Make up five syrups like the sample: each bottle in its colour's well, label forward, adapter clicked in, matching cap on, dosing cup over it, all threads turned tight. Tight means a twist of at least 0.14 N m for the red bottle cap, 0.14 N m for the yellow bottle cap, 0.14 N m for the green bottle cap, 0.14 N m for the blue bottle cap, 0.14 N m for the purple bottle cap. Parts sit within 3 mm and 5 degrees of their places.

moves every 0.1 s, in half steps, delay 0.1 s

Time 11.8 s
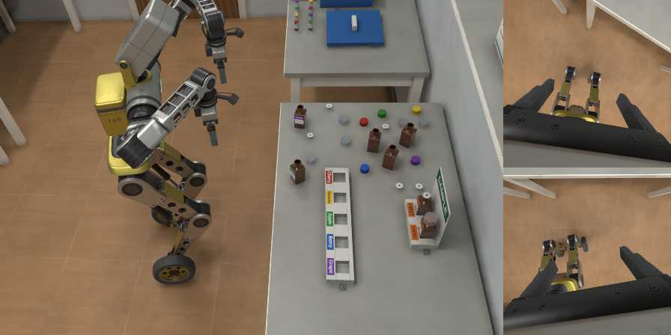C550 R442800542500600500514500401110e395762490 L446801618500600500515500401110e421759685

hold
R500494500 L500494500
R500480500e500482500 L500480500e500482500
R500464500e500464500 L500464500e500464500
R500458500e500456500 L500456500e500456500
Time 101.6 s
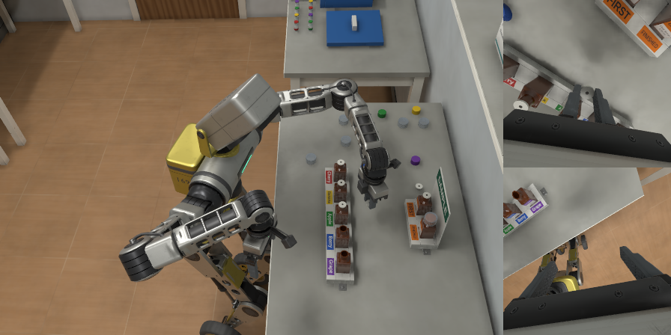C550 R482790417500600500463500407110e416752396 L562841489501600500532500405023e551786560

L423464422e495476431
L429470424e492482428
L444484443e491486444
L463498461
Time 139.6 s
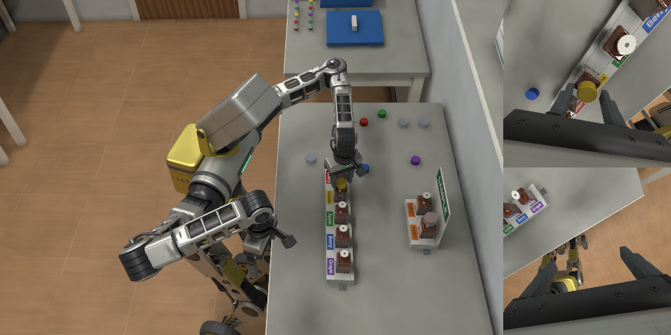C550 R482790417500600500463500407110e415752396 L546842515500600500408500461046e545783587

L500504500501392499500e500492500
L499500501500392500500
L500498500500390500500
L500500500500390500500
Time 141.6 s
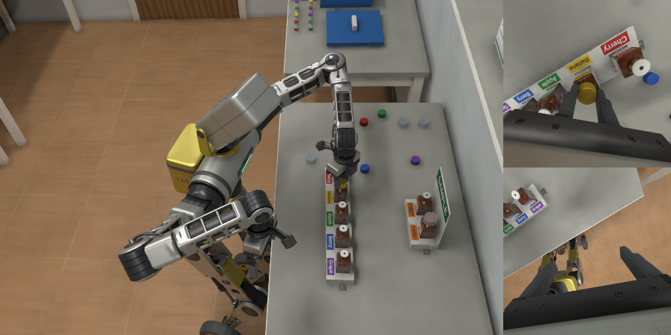C550 R482790417500600500463500407110e415751396 L546842515500600500573500568031e544777586

L500500500501502499490
L500500500500530500490
L500500500500572500500
L500502500500600500500
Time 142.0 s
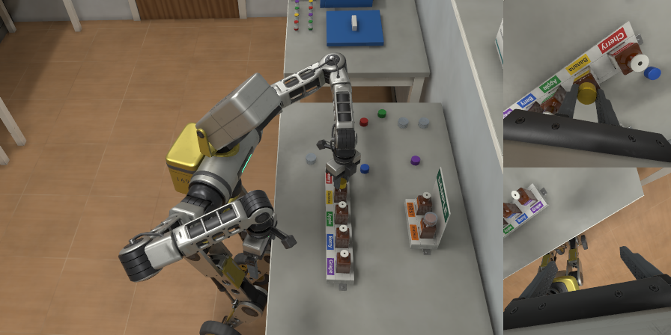C550 R482790417500600500463500407110e415752396 L546842515500600500583500556031e544778586

L500502500500608500500
L500502500499608501500e500506500
L500502500499608501500
L500502500500610500500
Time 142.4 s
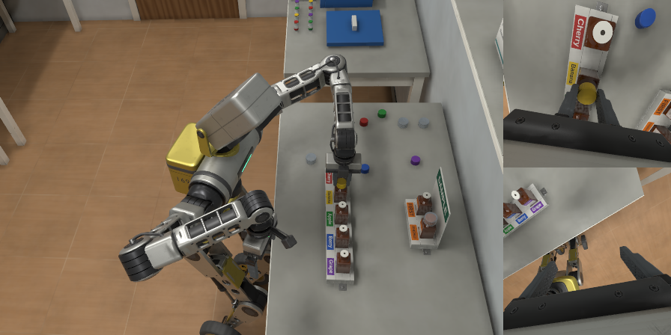C550 R482790417500600500463500407110e415752396 L546843515500600500598500481031e544779586

L499502501501610501500e501506499
L499502501500610503500
L499502501500610503500
L499502501501610501500e501502496
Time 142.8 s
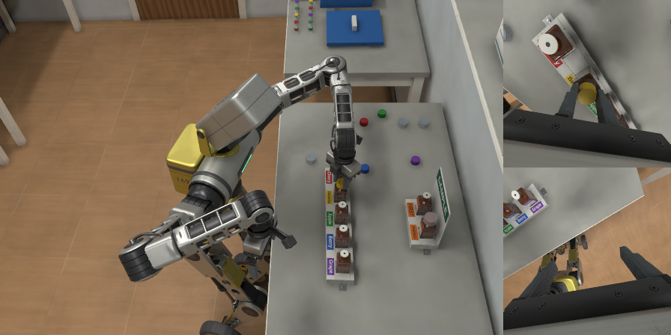C550 R482790417500600500463500407110e415752396 L546843515500600500553500415031e544781587

L499502501501608501500
L499502501501608501500
L499502501501610501500
L499502501501610501500e501502499
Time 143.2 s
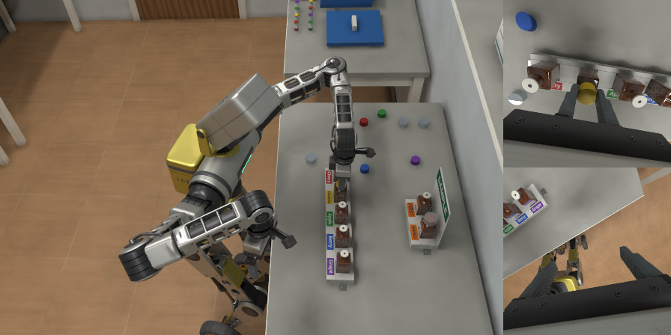C550 R482790417500600500463500407110e415752396 L546843515500600500476500403031e544782587

L499502501501610501500
L499502501501610501500
L500502503501610501500
L500502503500582500500
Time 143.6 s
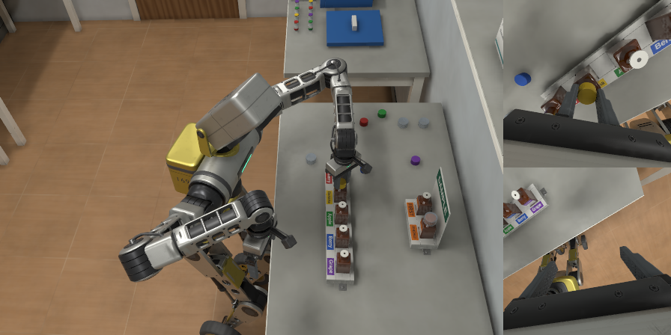C550 R482790417500600500463500407110e415751396 L546843514500600500413500451031e545783587

L500502503501538499500
hold
hold
L501502501501498501515
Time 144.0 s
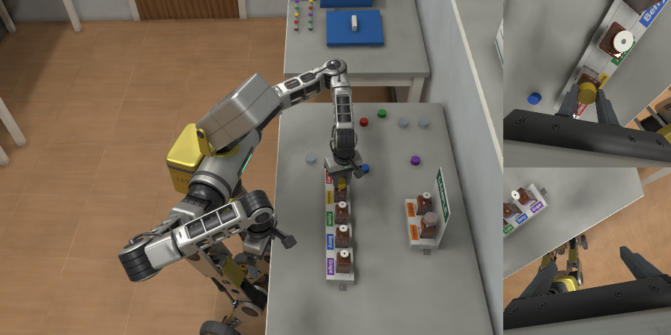C550 R482790417500600500463500407110e415752396 L546843515500600500403500476031e545784587

hold
L500500500501500499500
hold
L500498500500490500500e499492499
